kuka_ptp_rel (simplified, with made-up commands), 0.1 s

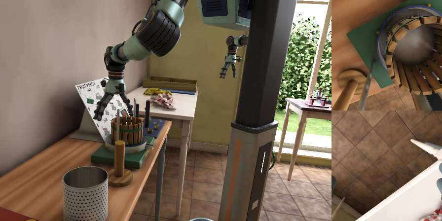R joints 6 57 77 56 -89 -101, 425 -591 1066, 0 0 -100, 0 100 0, 126, tips 0 -75 146, 12 74 147, -12 74 147. L joints -26 40 110 36 -80 113, 293 391 948, 0 0 -100, 16 -99 0, 126, tips 0 87 138, 12 -85 140, -12 -85 140. Torso joints 945. Base. Camera -544 894 1228, 71 -66 -25, -67 -74 7

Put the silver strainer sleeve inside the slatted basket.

R: PTP_REL {A1 0.03, A2 -0.02, A3 -0.05, A4 -0.02, A5 -0.01, A6 -0.04}
L: PTP_REL {A1 -1.39, A2 4.02, A3 -2.74, A4 3.89, A5 4.11, A6 -1.03}
